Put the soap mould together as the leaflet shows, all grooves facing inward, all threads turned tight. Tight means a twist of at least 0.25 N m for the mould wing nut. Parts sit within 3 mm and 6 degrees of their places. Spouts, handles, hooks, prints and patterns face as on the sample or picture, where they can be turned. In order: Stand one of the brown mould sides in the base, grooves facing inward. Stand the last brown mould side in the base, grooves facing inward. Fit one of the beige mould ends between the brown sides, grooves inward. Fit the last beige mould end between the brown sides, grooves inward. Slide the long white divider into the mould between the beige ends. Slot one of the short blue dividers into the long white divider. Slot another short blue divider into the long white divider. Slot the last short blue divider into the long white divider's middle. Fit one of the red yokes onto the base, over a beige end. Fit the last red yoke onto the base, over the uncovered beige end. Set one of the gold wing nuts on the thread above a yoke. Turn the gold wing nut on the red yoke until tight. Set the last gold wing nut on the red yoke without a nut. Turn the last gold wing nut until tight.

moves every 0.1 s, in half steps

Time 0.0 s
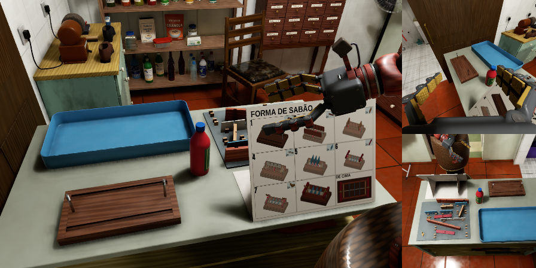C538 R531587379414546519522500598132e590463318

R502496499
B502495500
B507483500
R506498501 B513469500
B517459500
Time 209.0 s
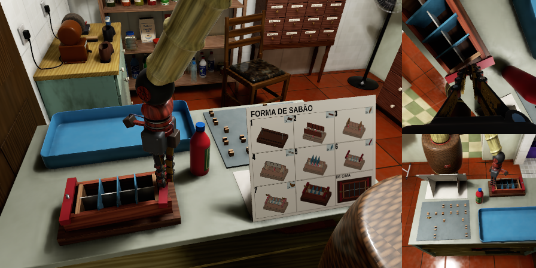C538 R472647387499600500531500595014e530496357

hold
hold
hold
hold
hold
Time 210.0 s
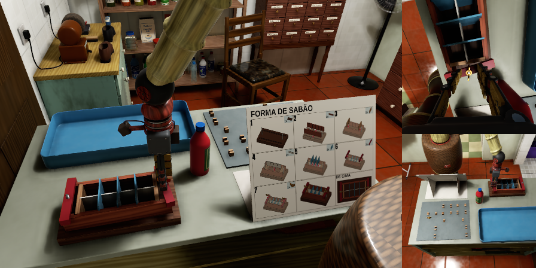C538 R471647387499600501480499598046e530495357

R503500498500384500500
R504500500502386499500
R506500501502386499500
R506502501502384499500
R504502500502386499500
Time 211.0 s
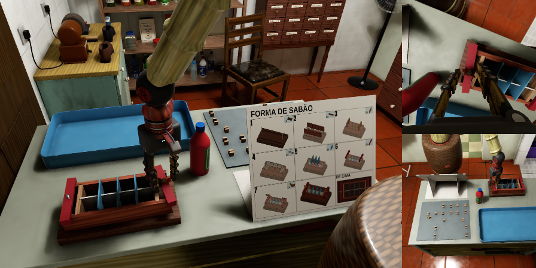C538 R471648387499600501423499436046e530496357

R502494499502388499500
R502496499500388500500
R506496499499410498500
R509502499499454498460
R506502501502488499460
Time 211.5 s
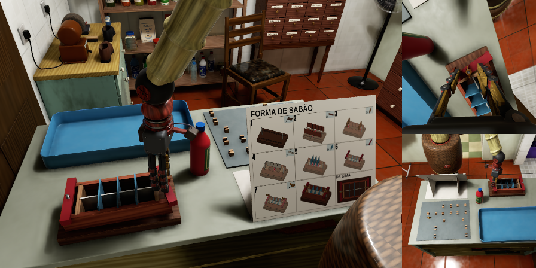C538 R471647387498600500484500401046e531495357

R504500500502498499460
hold
hold
R504500500501502502460
R504502500501502502461
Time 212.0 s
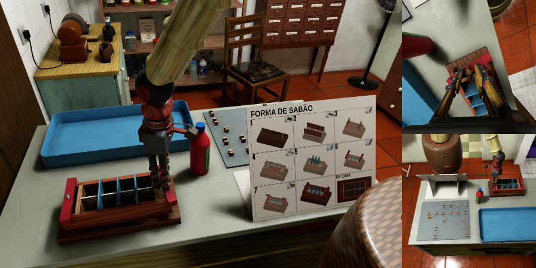C538 R471647387498600500484500401027e531495357

hold
R503500501
hold
hold
hold
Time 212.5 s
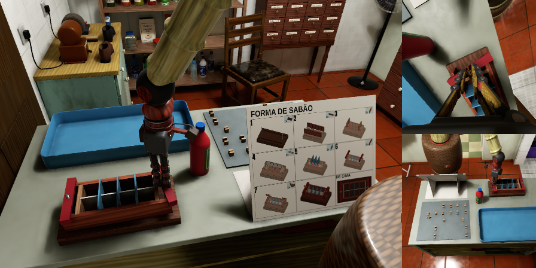C538 R472647387498600501484500401015e531495357

hold
hold
R502498499500506500500
R502498499500540500500
R502498499500576500500
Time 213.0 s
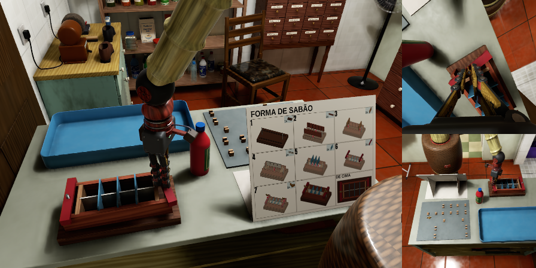C538 R472647387499600501467500406014e531496357

R502498499500594500500
R501498497501598502500
R501498497501598502500
R501498497501592502500
R501498497501560502500
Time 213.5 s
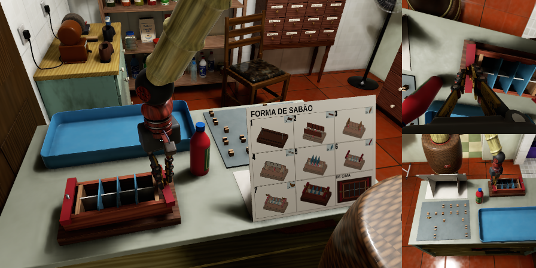C538 R472647387499600500408500460014e530496357

hold
hold
hold
R502498499501526502500
R502498499501550502500
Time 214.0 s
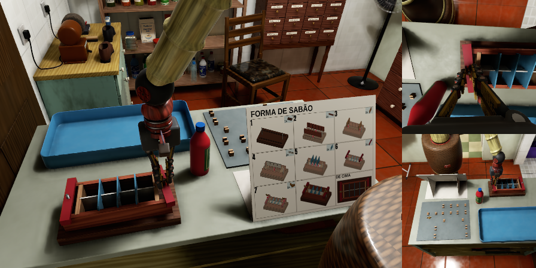C538 R472647387499600501403499475014e530496357

R502498499501560502500
R501498497501558502500
R501498497501538502500
hold
hold
